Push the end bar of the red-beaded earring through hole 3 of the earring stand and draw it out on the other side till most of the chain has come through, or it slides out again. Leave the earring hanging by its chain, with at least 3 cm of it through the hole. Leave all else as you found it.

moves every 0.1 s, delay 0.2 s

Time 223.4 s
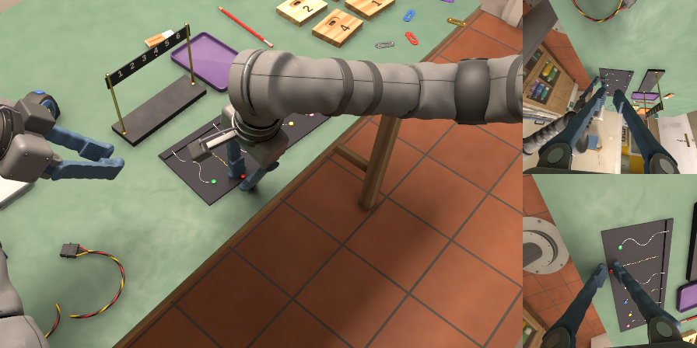C553 R499684385487598514433481571007e585643396 L456646364552577538441500581014e466614270

hold
hold
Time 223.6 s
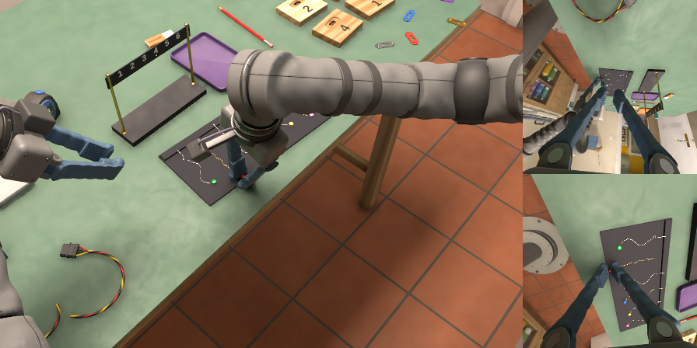C553 R499684385487598515433480571005e585643396 L456646364552577538441500581014e466614270

hold
R501499499e501502498
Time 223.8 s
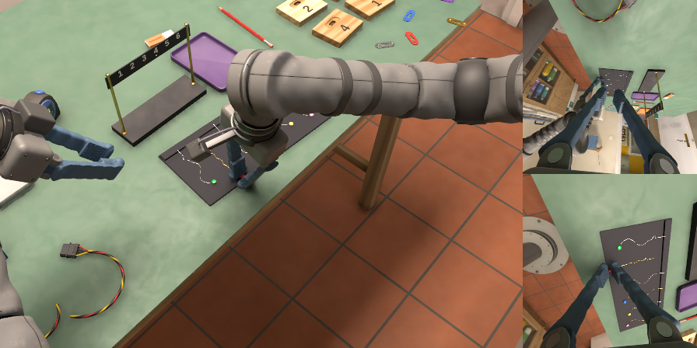C553 R499684385487598515433480571004e585643396 L456646364552577538441500581014e466614270

R501492500499501500500
R499482501499502501500
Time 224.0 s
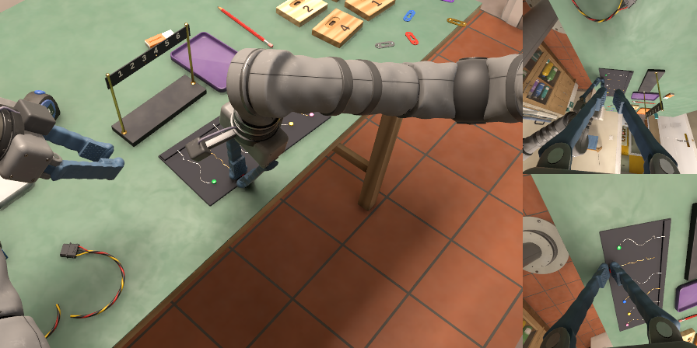C553 R499684385487598515433480571003e585643396 L456646364552577538441500581014e466614270

R497473505499504502500
R491469510498508503500
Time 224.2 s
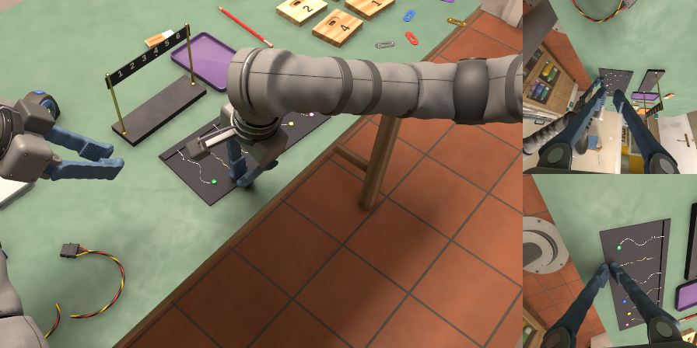C553 R499682385487598514433481572000e585643396 L456646364552577538441500581014e466614270

R488470514496513504500
R489479512496512504500
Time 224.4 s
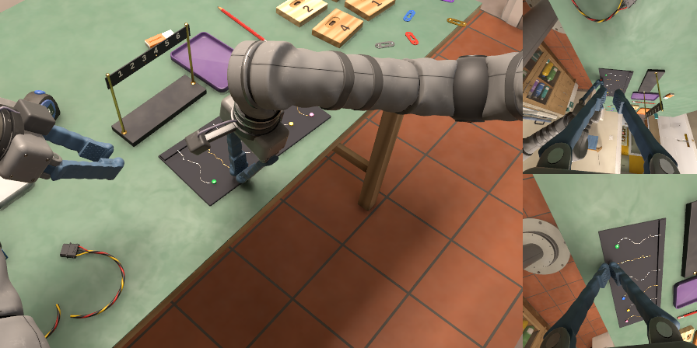C553 R498678385486598514435480573000e583640397 L456646364552577538441500581014e466614270

R493488508
hold
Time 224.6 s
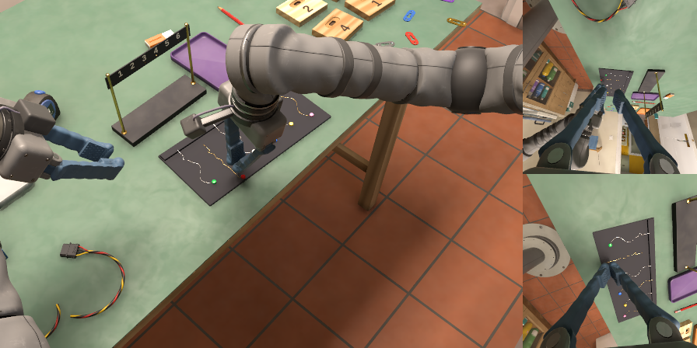C553 R496673388485598513442481579000e582638399 L456646364552577538441500581014e466614270

hold
hold
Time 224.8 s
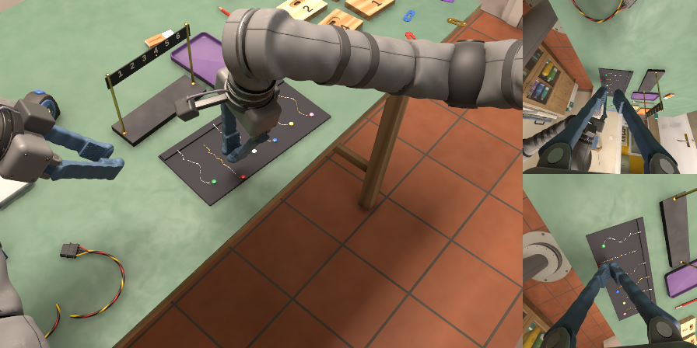C553 R495672389484598512444481581000e582638399 L456646364552577538441500581014e466614270

R499505500501498500513
R499510501503495499500
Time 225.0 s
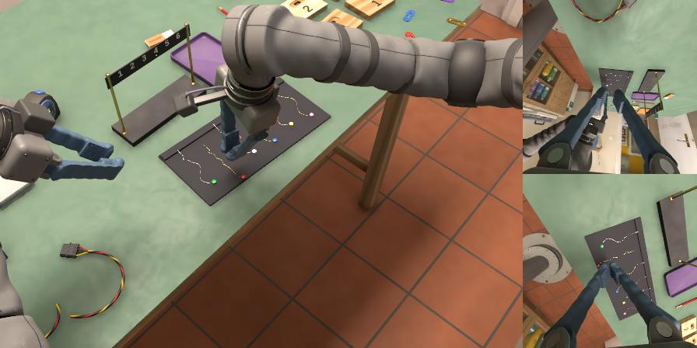C553 R495672389484598512445481581000e582637399 L456646364552577538441500581014e466614270

R498516501504492499500
R497519503506491499500
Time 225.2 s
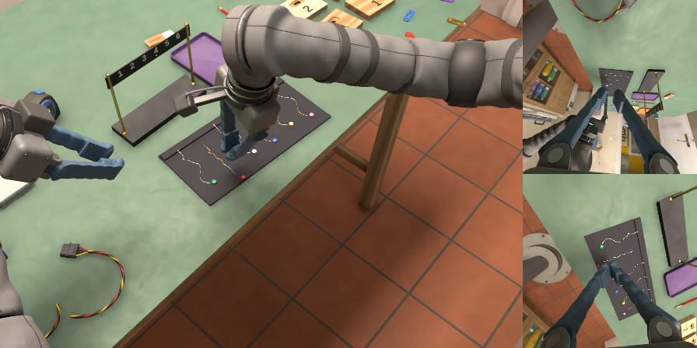C553 R495673389484598513443480580000e582638399 L456646364552577538441500581014e466614270

R497520502505491499500
R497518502505492499500
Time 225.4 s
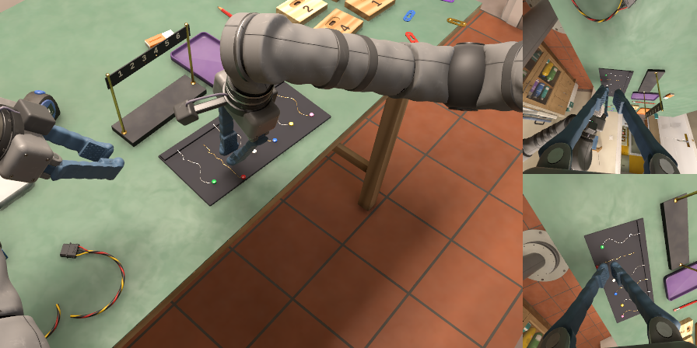C553 R495676389484598514439479577013e582639398 L456646364552577538441500581014e466614270

R498515501
R499513501502497500500
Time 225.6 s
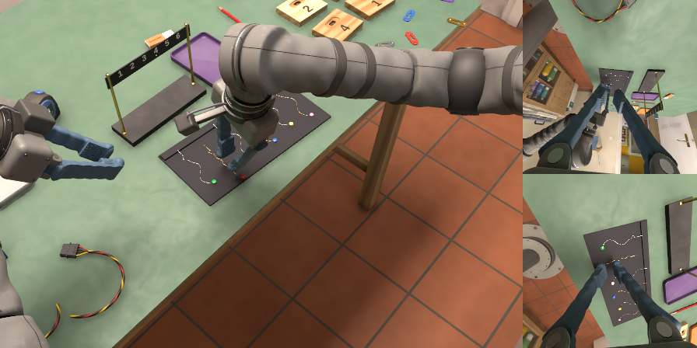C553 R494679390484597516436477573013e582640397 L456646364552577538441500581014e466614270

R500510500
R501507500
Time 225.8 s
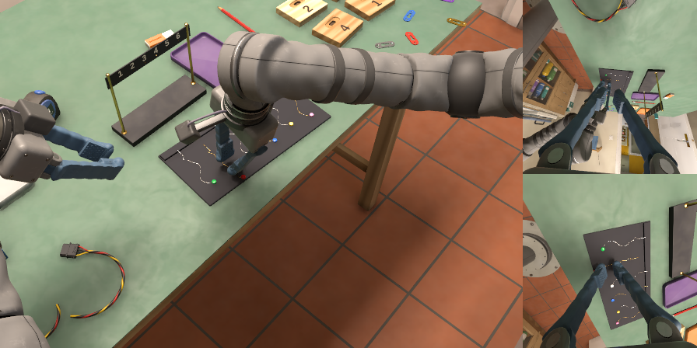C553 R494681390484597518434476571013e583641396 L456646364552577538441500581014e466614270

R502504498
R503502497
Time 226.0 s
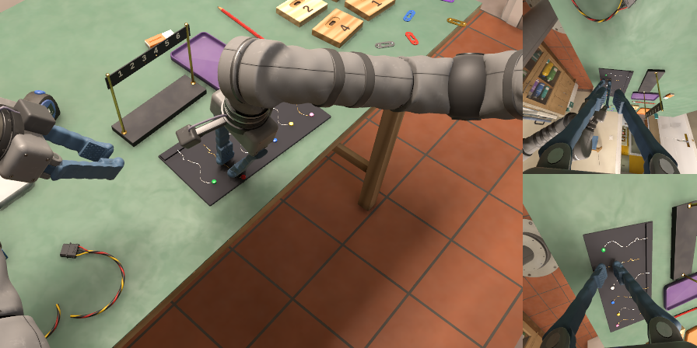C553 R494682390484597518434476571013e583642396 L456646364552577538441500581014e466614270

R503501497
R503501497
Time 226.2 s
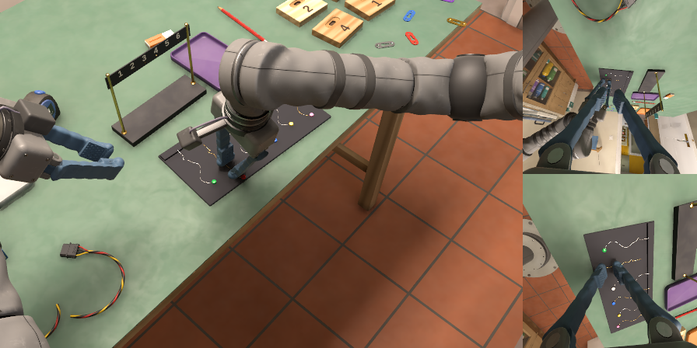C553 R495683389483597518434476571013e584642396 L456646364552577538441500581014e466614270

hold
hold
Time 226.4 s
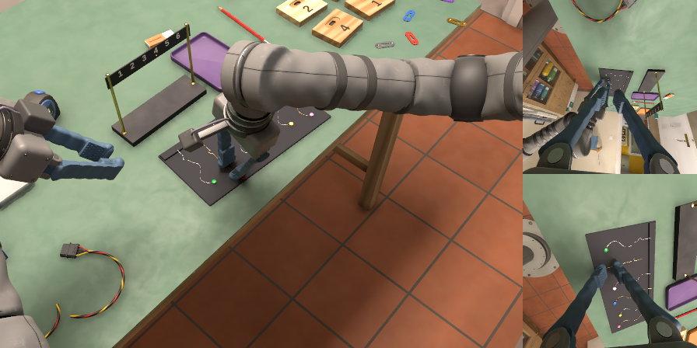C553 R495683389483597518434476571013e584642396 L456646364552577538441500581014e466614270

hold
hold
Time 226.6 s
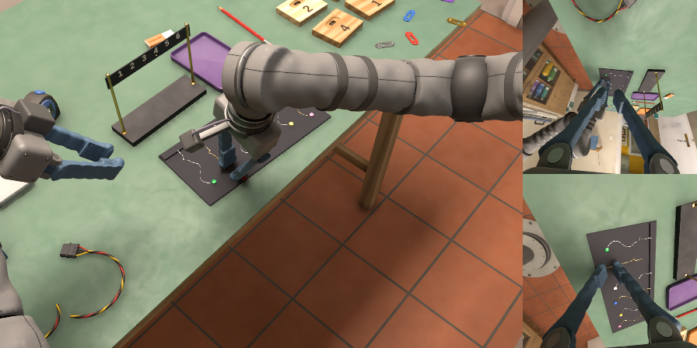C553 R495683389483597518434476571013e584642396 L456646364552577538441500581014e466614270

R500496500
R501493499
R506491494498500498500
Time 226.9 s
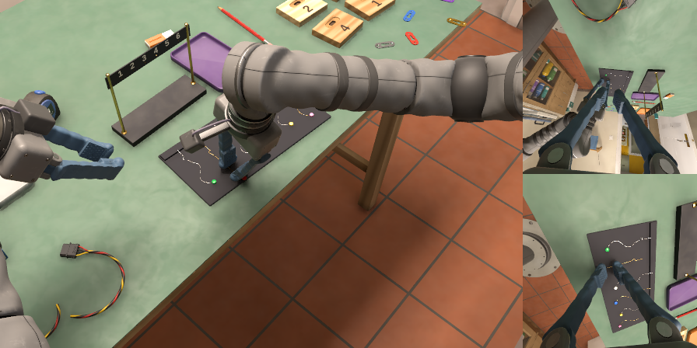C553 R495683389484597518434476571013e584642396 L456646364552577538441500581014e466614270

R512493488496500496500
R513497487e502501500
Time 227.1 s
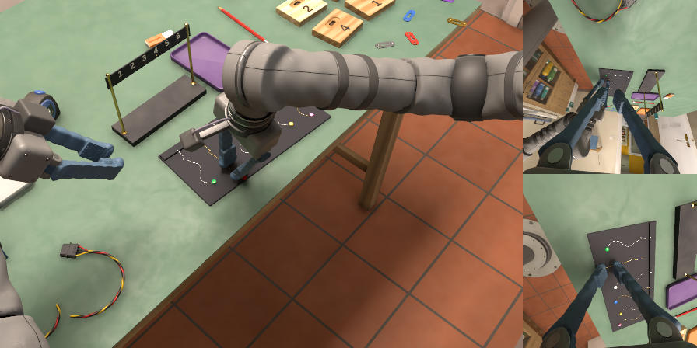C553 R496681388484597517434476571013e584642396 L456646364552577538441500581014e466614270

R512500489e503503498
R507501492
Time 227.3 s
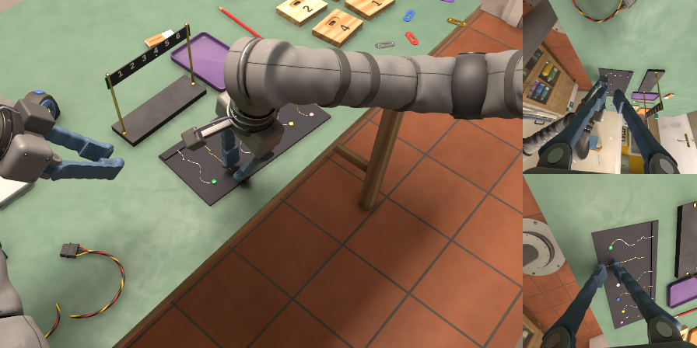C553 R498680386486598515433479572013e584641397 L456646364552577538441500581014e466614270

R504501496
hold
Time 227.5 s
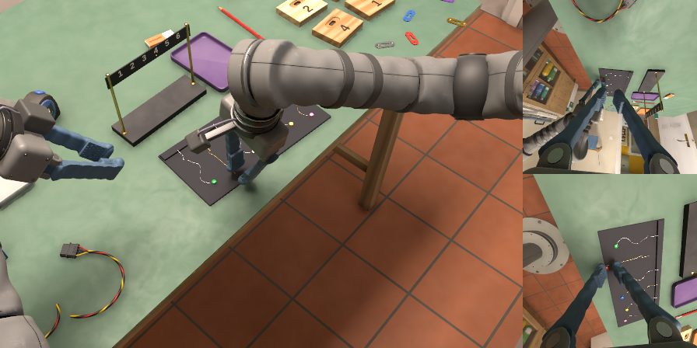C553 R499680385487598514433480572013e585642396 L456646364552577538441500581014e466614270

hold
hold
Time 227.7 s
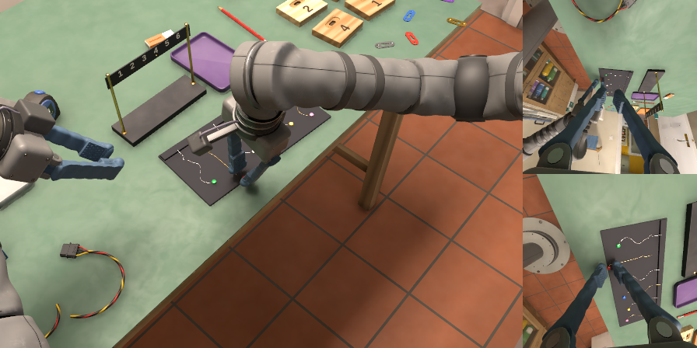C553 R500681384487598514433481572013e585642396 L456646364552577538441500581014e466614270

R499503500
R499506500
R499509500
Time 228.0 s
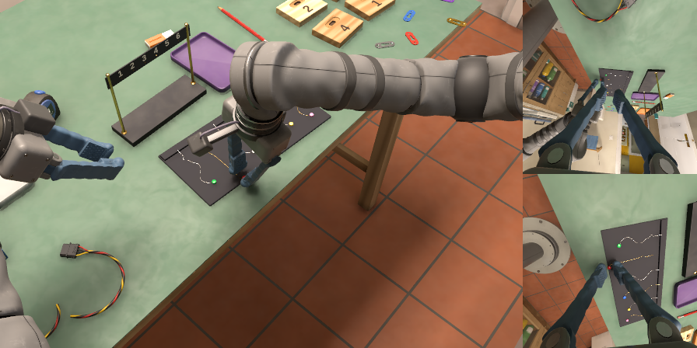C553 R500681384487598514433481572013e585643396 L456646364552577538441500581014e466614270

R499510500
R500510500
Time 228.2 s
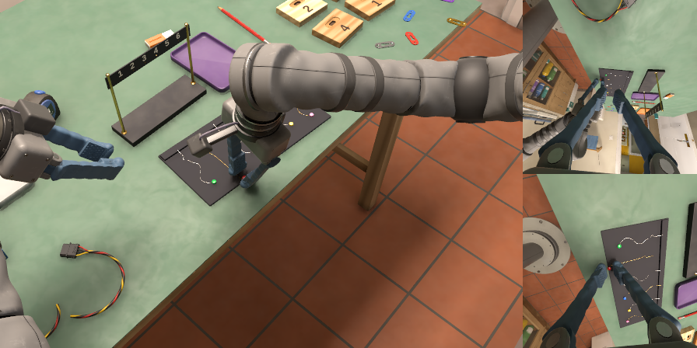C553 R499682384487598514433481572013e585643396 L456646364552577538441500581014e466614270

R500509500
R500506500
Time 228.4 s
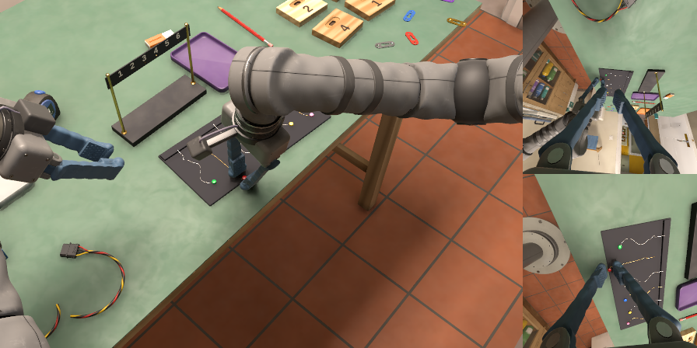C553 R499684384487598514433481572013e585644395 L456646364552577538441500581014e466614270

hold
R500503500500500500487
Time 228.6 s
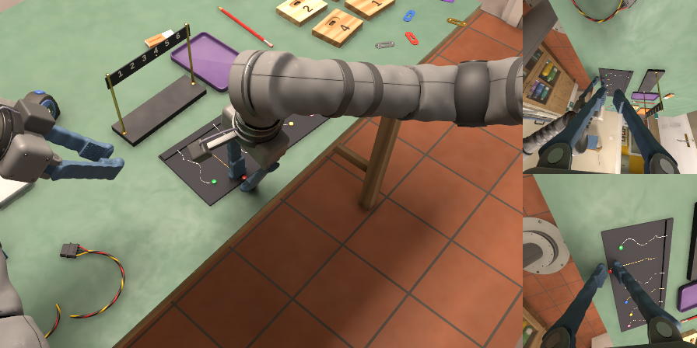C553 R499684384487598514433481572013e585644395 L456646364552577538441500581014e466614270

hold
hold
hold
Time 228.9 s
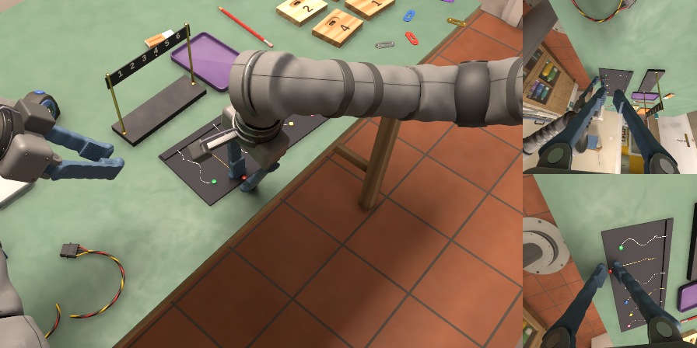C553 R499684384487598514433481572013e585644395 L456646364552577538441500581014e466614270

hold
hold
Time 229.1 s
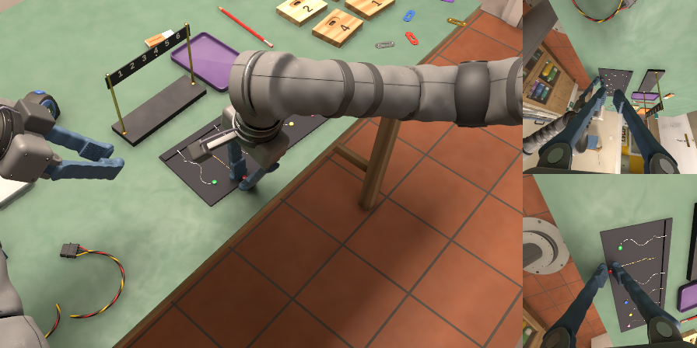C553 R499684384487598514433480572007e585644395 L456646364552577538441500581014e466614270

hold
hold
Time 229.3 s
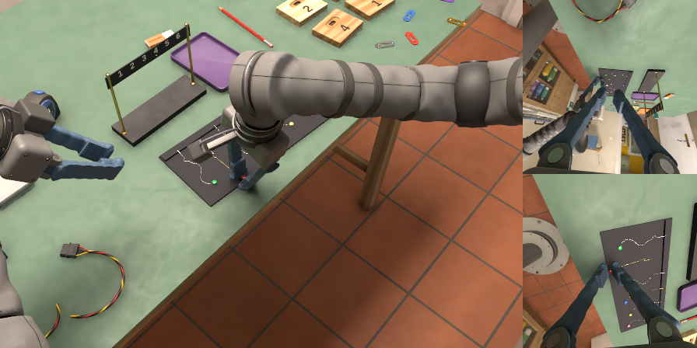C553 R499684384487598515433480572006e585644395 L456646364552577538441500581014e466614270

hold
hold
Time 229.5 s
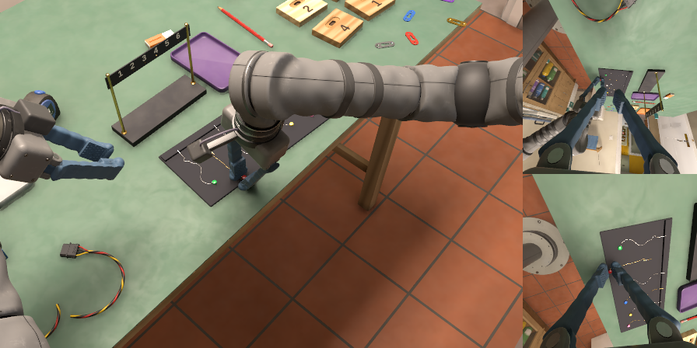C553 R499684384487598515433480572006e585644395 L456646364552577538441500581014e466614270

hold
hold
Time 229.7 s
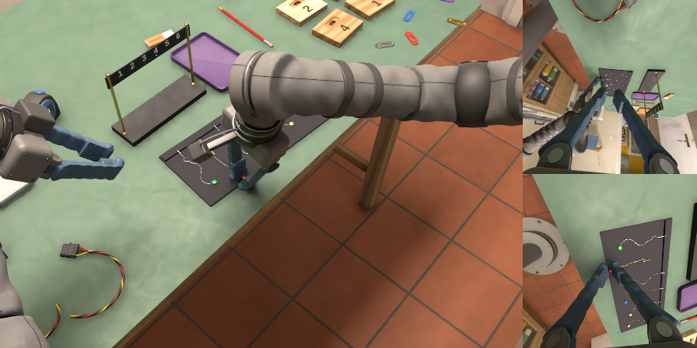C553 R499684384486598515433480572006e585644395 L456646364552577538441500581014e466614270

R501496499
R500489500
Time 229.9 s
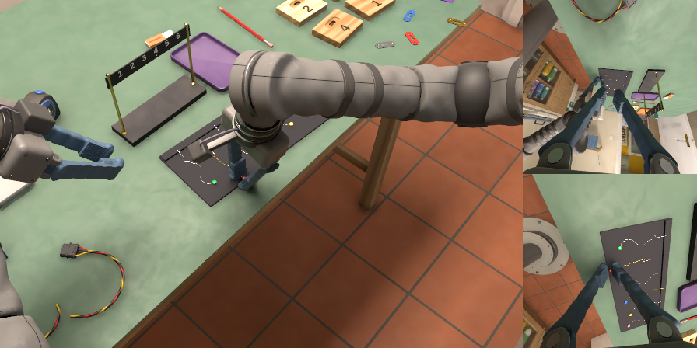C553 R499684384486598515433480572006e585644395 L456646364552577538441500581014e466614270

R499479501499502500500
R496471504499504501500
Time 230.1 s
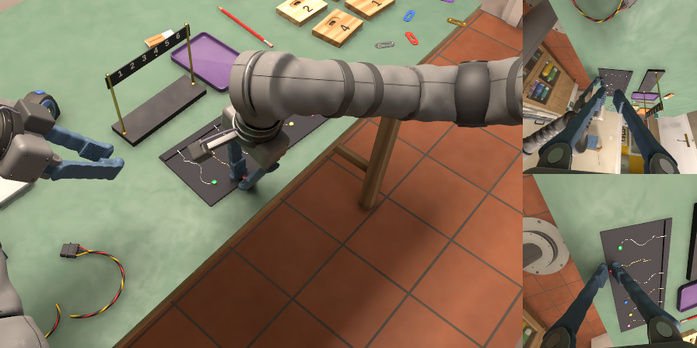C553 R499684384487598514433480572006e585644395 L456646364552577538441500581014e466614270

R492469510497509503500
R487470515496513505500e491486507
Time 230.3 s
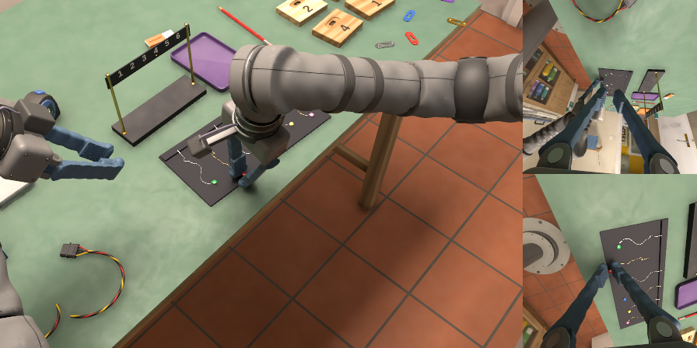C553 R499680384486598514434480573008e584642397 L456646364552577538441500581014e466614270

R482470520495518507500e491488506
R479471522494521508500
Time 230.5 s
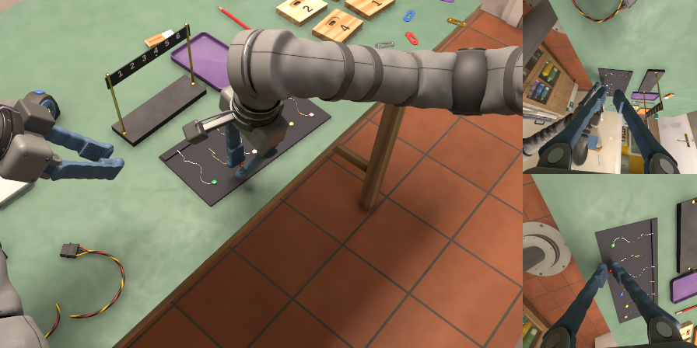C553 R497675386485598513439480577008e583639398 L456646364552577538441500581014e466614270

R477470524494523509500
R477470526494523509500
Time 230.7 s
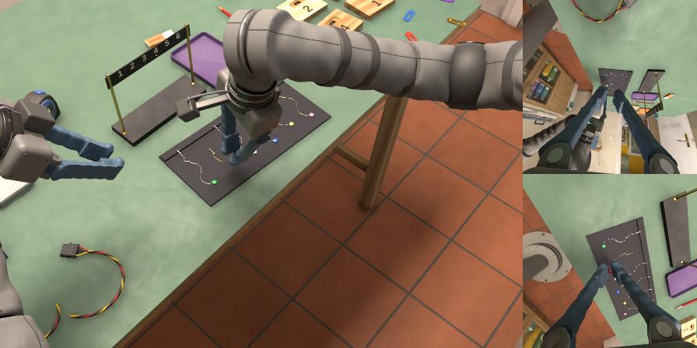C553 R493669391482598512451481585006e581637399 L456646364552577538441500581014e466614270

R478469525494524510500
R479468524494524510500
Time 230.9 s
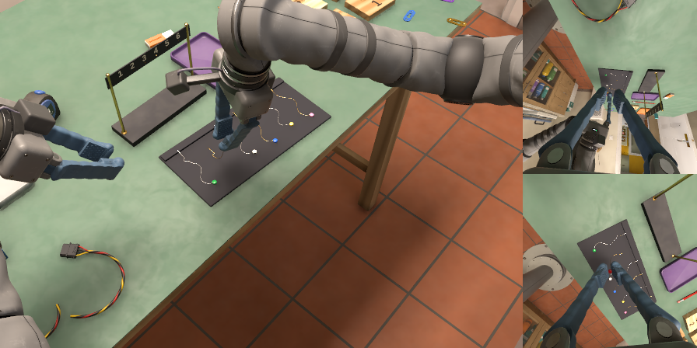C553 R491666394480597511460482590006e580635400 L456646364552577538441500581014e466614270

R483466518494524510500
R488463513494524510500e494487505
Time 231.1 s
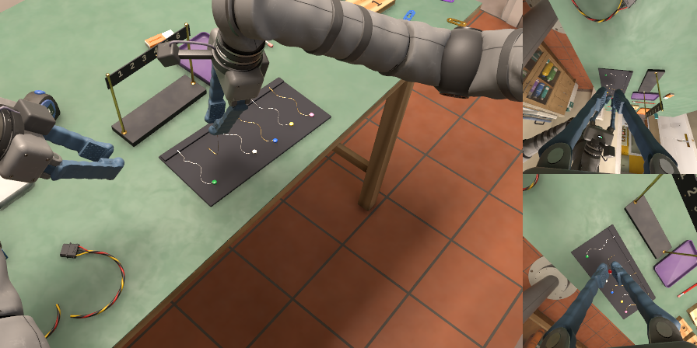C553 R487661397476597511473483595006e578633401 L456646364552577538441500581014e466614270

R493460507494524510500e495487506
R496458504494524509500e496486508 L501500501
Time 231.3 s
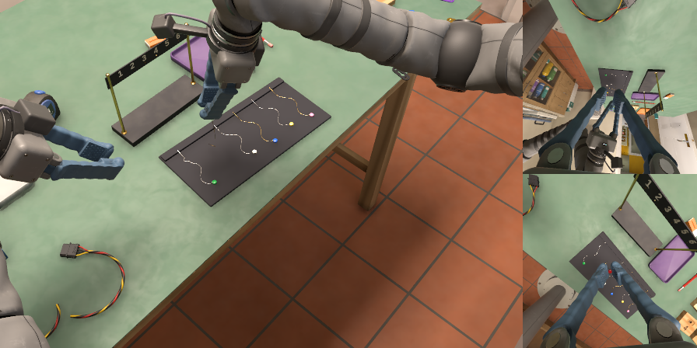C553 R485655400472596511487485598006e577630402 L456646364552577538441500581014e466614270

R498458502494524509500e497483510 L505501507
R499457501494523509500e497481511 L511503515
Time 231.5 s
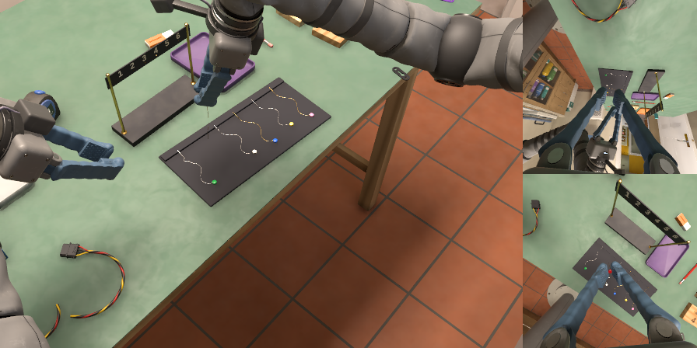C553 R484649401469594512500488599006e577628403 L456646364552577538441500581014e466614270

R499459501494522509500e497481511 L518505524
R500462500494520508500e497481510 L523506531
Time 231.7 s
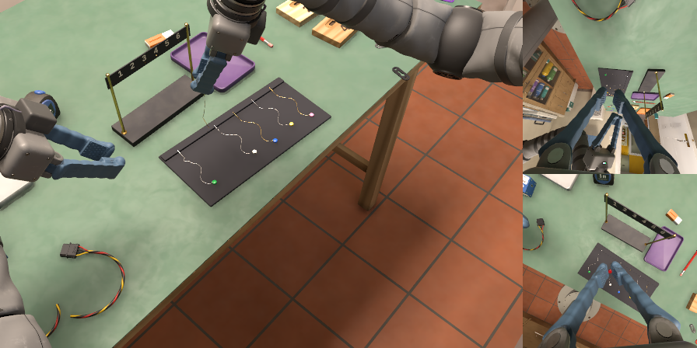C553 R484641401465593513516492598006e576626405 L458647366552577538441500581014e466615271

R500469500495517506500 L530508541500499500500
R500476500496513505500 L536509549
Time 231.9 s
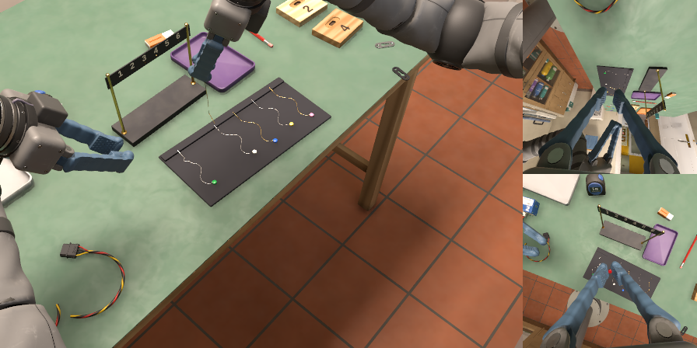C553 R484635401462592514527496596006e576623406 L461648371552577538441500581014e467615274

R500485500497509503500 L540510555
L541510556
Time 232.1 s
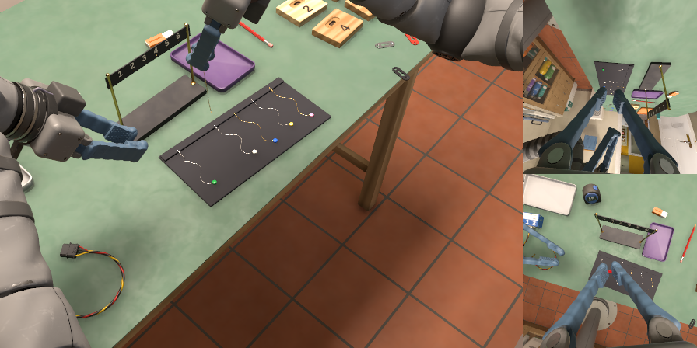C553 R484632401462591515533498594006e576620408 L466649377552576538441500580014e470616279

L536509549
L530507540
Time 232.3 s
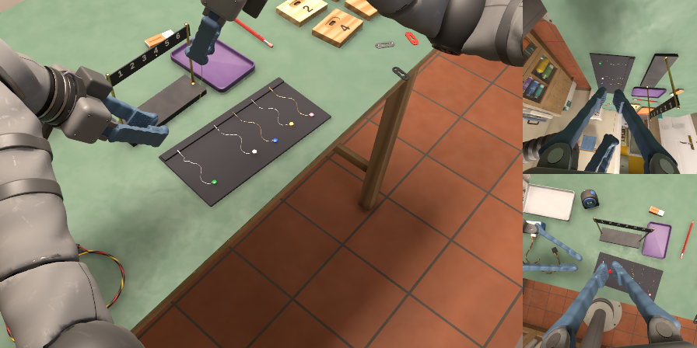C553 R484630401461591515536500593006e575619408 L472650385552577538441501580014e473617286

L522505530
L516504522
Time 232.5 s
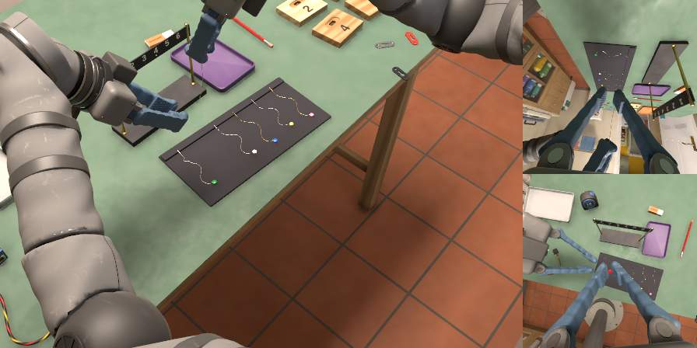C553 R484630401461591515537500593006e575619408 L477652392552577538441501580014e476617292

L510503513500499500500
hold
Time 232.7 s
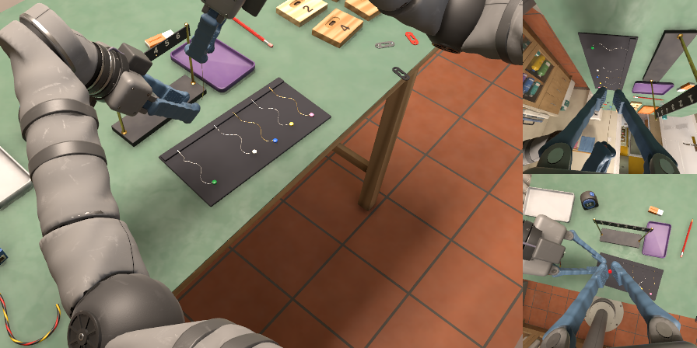C553 R484630401461591515537500593006e575619408 L480653397552577538440500580014e478617295

hold
L500500501
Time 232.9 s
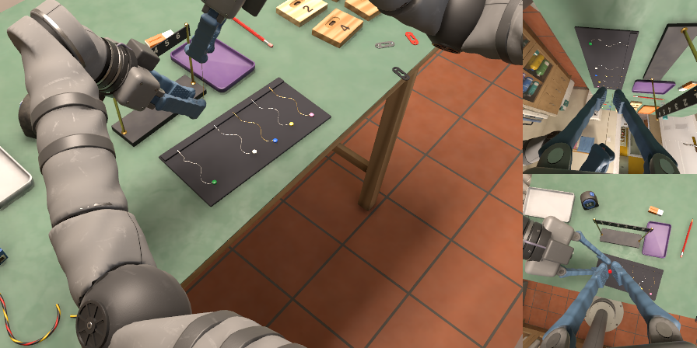C553 R484630401461591515537500593006e575619408 L481653398552577538440500580014e479617296

hold
hold
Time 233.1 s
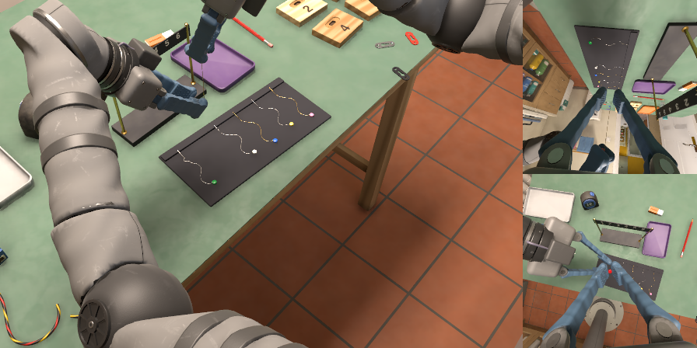C553 R484630401461591515537500593006e575619408 L481653398552577538440500580014e479617296

hold
hold
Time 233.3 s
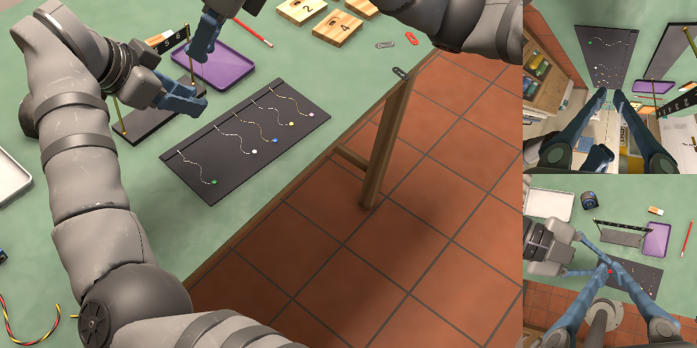C553 R484630401461591515537500593006e575619408 L481653398552577538440500580014e479617297

hold
hold
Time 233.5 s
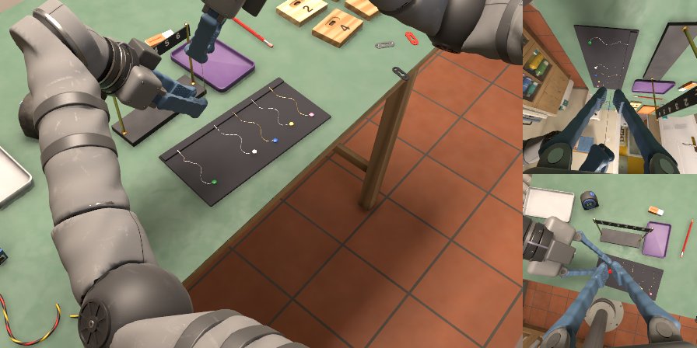C553 R484630401461591515537500593006e575619408 L481653398552577538440500580014e479617297

L505499504
L510498509
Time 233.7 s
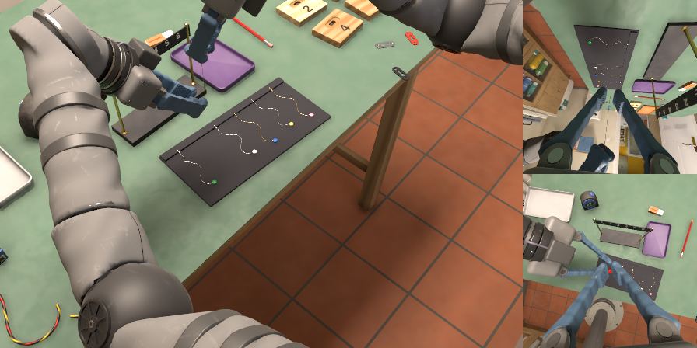C553 R484630401461591515537500593006e575619408 L481653398552577538440500580014e479617297

L514497512
L514497513
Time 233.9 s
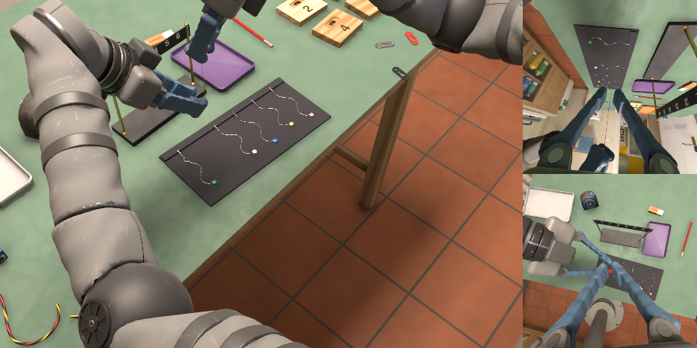C553 R484630401461591515537500593006e575619408 L482653399552576538440500580014e479617297

L512498511
L510498509e507503507
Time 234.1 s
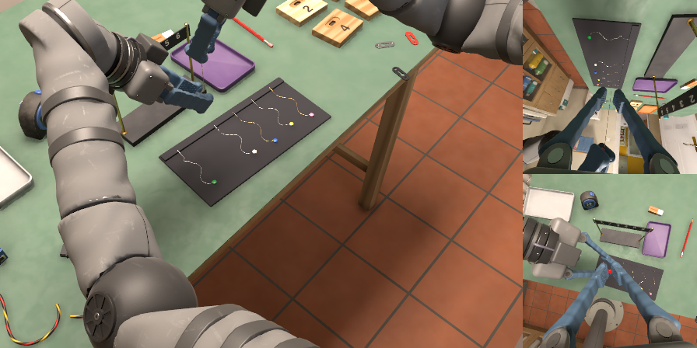C553 R484630401461591515537500593006e575619408 L485652401552577538440501580014e480616299

L506499506
hold
